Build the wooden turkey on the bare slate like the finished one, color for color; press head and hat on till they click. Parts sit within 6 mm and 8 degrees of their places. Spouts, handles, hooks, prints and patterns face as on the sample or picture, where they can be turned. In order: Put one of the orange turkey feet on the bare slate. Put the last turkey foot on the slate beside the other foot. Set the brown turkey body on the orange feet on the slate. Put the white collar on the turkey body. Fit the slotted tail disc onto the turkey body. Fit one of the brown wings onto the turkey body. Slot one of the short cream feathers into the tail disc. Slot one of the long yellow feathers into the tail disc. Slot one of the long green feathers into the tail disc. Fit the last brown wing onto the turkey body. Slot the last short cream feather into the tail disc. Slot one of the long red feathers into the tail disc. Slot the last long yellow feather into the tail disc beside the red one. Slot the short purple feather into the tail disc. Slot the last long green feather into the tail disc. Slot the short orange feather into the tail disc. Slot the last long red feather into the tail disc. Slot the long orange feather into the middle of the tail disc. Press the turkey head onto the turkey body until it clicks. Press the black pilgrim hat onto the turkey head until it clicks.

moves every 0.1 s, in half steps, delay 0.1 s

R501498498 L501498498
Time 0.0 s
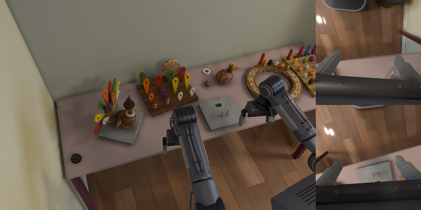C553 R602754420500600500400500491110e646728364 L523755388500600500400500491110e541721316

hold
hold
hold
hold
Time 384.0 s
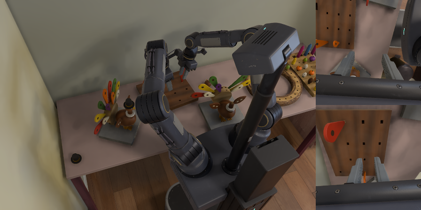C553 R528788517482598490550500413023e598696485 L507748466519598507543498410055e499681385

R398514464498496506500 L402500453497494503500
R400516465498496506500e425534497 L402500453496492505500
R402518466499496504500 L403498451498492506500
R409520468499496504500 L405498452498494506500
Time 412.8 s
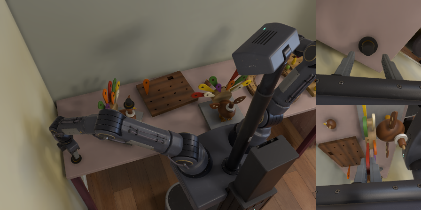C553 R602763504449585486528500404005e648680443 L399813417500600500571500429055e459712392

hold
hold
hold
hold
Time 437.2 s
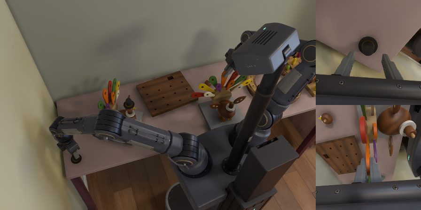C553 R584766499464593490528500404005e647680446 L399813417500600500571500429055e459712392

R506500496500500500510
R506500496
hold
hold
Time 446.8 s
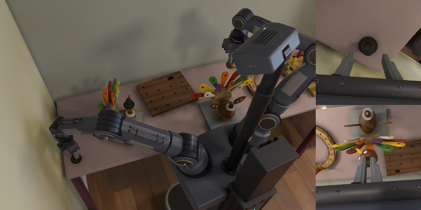C553 R587738494500600501404500474007e649681446 L399813417500600500571500429055e459712392

R517524453499538502500
R515530457499538502500
R512536460499538502500e530516500
R511542462498538499500
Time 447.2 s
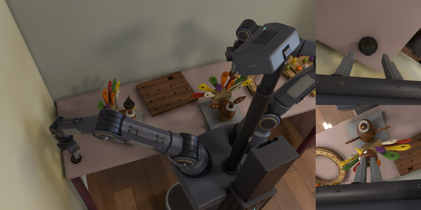C553 R590745483500600501400500506007e659685445 L399813417500600500571500429055e459712392

R513548464500538500500
R513550464500538500500
R512552466499536502500
R511556468499534502500
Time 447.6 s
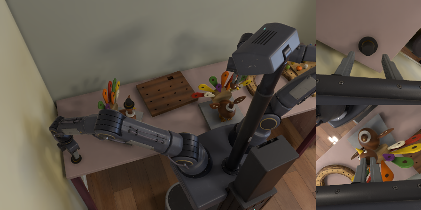C553 R592756475500600501406500534007e663687443 L399813417500600500571500429055e459712392

R510560472500528500500
R508558482500518500500
R505548491499510502500
R503530497
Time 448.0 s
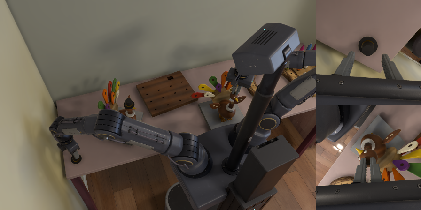C553 R593769471500600500412500548007e663687443 L399813417500600500571500429055e459712392

R503512499500500500500
R503502499
hold
hold
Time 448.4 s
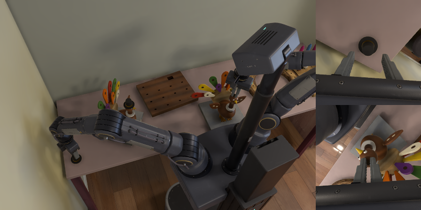C553 R593771471500600500412500548007e662687443 L399813417500600500571500429055e459712392

hold
hold
hold
hold
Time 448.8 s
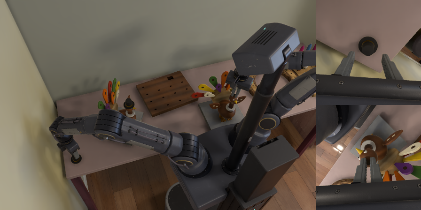C553 R593771471500600500412500548007e662687443 L399813417500600500571500429055e459712392

hold
R503500499
R503504499
R503508499
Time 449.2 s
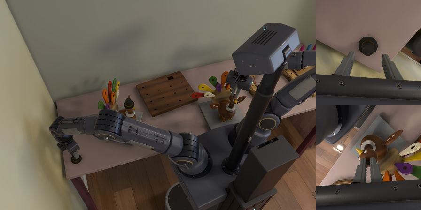C553 R593771471500600500412500548007e662686443 L399813417500600500571500429055e459712392

R501510496
R503512497
R503512499
R503510499
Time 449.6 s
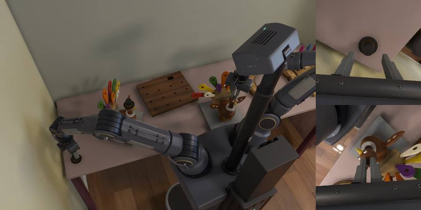C553 R593774471500600500412500548007e661686443 L399813417500600500571500429055e459712392

R503510499
R503510499
R503510499
R503510499
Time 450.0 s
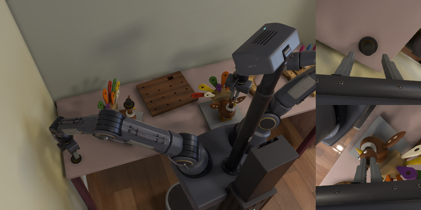C553 R593776471500600500412500548007e659685443 L399813417500600500571500429055e459712392

R503510499
R502512501
R502518501
R502522501
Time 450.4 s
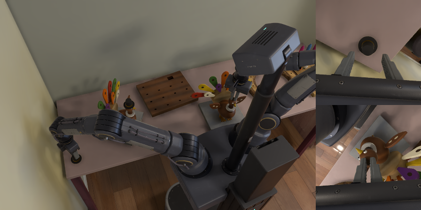C553 R593776470500600500412500548007e659684443 L399813417500600500571500429055e459712392

R502500501
hold
hold
hold
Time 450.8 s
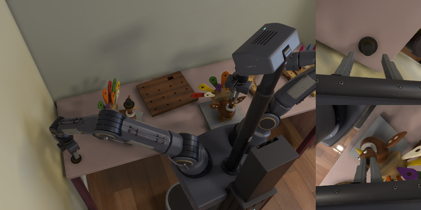C553 R593776471500600500412500548007e659685443 L399813417500600500571500429055e459712392

hold
hold
hold
hold
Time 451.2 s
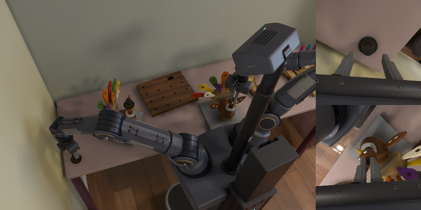C553 R593776471500600500412500548007e659685443 L399813417500600500571500429055e459712392

hold
hold
hold
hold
